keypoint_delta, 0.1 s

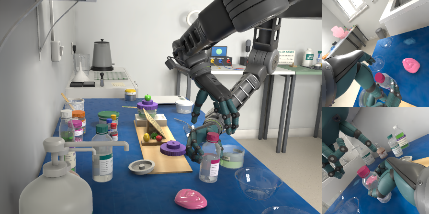R 148 356 866, 20 35 -92, -97 -8 -25, 43, tips 15 16 124, 22 75 126, 4 74 126, -12 71 122. L 148 268 860, 0 100 1, -75 -1 66, 96, tips 15 11 123, 23 -105 124, 7 -105 125, -10 -40 66. Base. Camera 433, 1 25 97, 100 -3 0

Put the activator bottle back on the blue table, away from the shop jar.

R499501500485500497513502505t498538488i498478495m500487496r500495499 L517483486494495507484504496t501500501i500499500m500500500r500500500
